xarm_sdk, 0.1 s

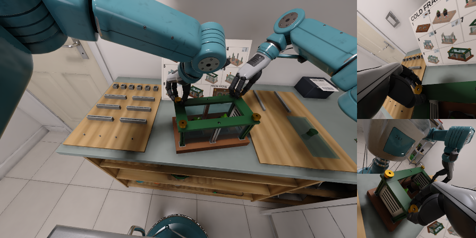R 591 -190 974, 0 0 -100, -47 88 0, 19, tips 15 29 125, 24 62 126, 7 64 126. L 535 42 972, 0 -1 -100, -66 -75 1, 23, tips 15 -28 124, 24 -67 126, 7 -66 125. Base. Head 6 49. Camera 190 8 1256, 66 7 -75, 10 -100 0
right.set_servo_cartesian([591.0, -189.9, 973.7, 179.9, 0.1, -152.1])
right.set_gripper_position(168)
right.move_thumb(15.1, 28.8, 125.1)
right.move_index(24.3, 61.9, 126.3)
right.move_middle(6.8, 63.6, 126.0)
left.set_servo_cartesian([534.7, 42.2, 972.4, 179.6, -0.2, -41.2])
left.set_gripper_position(205)
left.move_thumb(15.1, -28.3, 124.2)
left.move_index(23.7, -66.5, 125.6)
left.move_middle(6.5, -66.5, 125.1)
base.move(0.0, 0.0, 0.0)
head.move(5.7, 48.8)

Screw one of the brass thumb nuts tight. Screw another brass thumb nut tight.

right.set_servo_cartesian([591.1, -190.1, 973.6, 180.0, 0.1, -163.8])
right.set_gripper_position(18)
right.move_thumb(17.6, 50.8, 116.5)
right.move_index(21.8, 50.9, 121.7)
right.move_middle(5.8, 54.2, 120.9)
left.set_servo_cartesian([534.7, 42.2, 971.3, 179.6, -0.2, -52.6])
left.set_gripper_position(0)
left.move_thumb(17.1, -47.9, 117.2)
left.move_index(22.3, -54.2, 121.6)
left.move_middle(5.6, -56.2, 121.1)
base.move(0.0, -0.2, 0.0)
head.move(5.8, 48.6)
